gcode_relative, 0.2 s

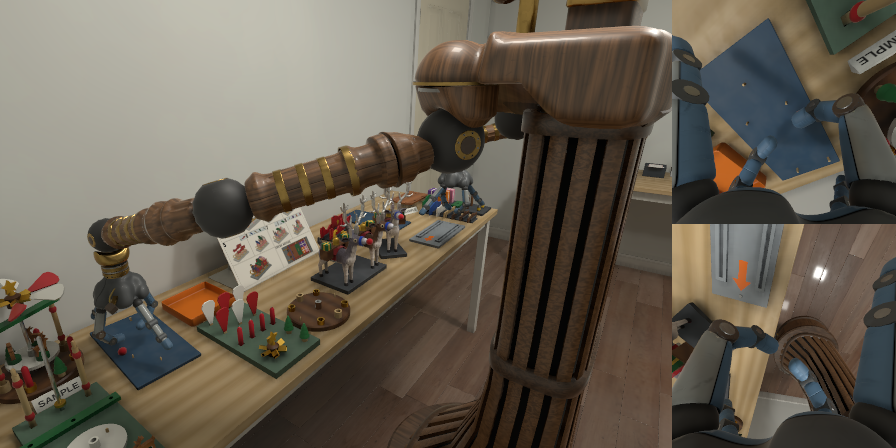R 347 -481 181, -1 1 -100, -87 49 1, 28, tips 0 -24 163, 144 0 160, -1 24 163, -146 0 158. L 757 637 72, -1 0 -100, -18 98 0, 36, tips 0 28 162, 140 0 163, 0 -28 163, -146 0 158. Base. Camera -220 1003 711, 58 -74 -35, -79 -61 -2

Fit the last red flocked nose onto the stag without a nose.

T1 G91 G1 X-0.7 Y0.7 Z0.6 A0.0 B0.0 C0.0 S28.0
T2 G91 G1 X-0.5 Y0.7 Z0.1 A-0.2 B0.1 C0.0 S36.6
M100 (base) 23.1 21.0 0.1
